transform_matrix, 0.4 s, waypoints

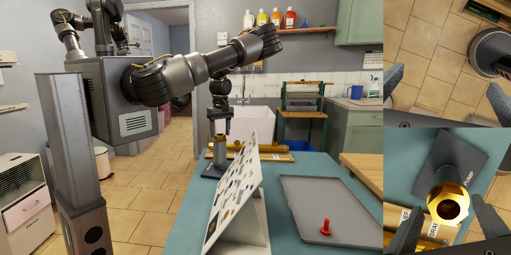R 448 -193 185, 0 0 -100, -92 38 0, 64. L 378 435 461, 14 -14 -98, -72 -70 0, 110. Base. Camera -309 -820 490, 66 71 -27, 73 -69 -3
right matrix: -0.384 -0.923 0.002 0.448 -0.923 0.384 0.005 -0.193 -0.005 0.000 -1.000 0.185; gripper: 0.064
left matrix: 0.685 -0.716 0.138 0.378 -0.702 -0.698 -0.141 0.435 0.198 0.000 -0.980 0.461; gripper: 0.110
base: 0.000 0.000 0.000

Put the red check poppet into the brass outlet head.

right matrix: -0.385 -0.923 -0.001 0.488 -0.923 0.385 -0.004 -0.256 0.004 0.000 -1.000 0.203
left matrix: 0.685 -0.716 0.138 0.378 -0.702 -0.698 -0.141 0.434 0.198 0.000 -0.980 0.462
